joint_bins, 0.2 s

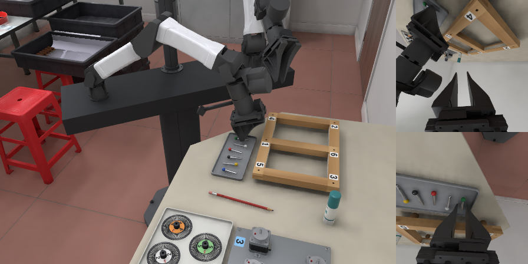R joints 48 59 53 49 86 -10, 419 98 20, 18 29 -94, -85 53 0, 19. L joints 10 -27 144 3 91 20, 390 228 180, 86 -14 -50, -1 95 -30, 22. Camera 1215 -276 703, -77 22 -60, 32 95 -5

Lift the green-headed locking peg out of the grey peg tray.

128 128 131 125 128 128 64 128 128 128 128 128 128 74
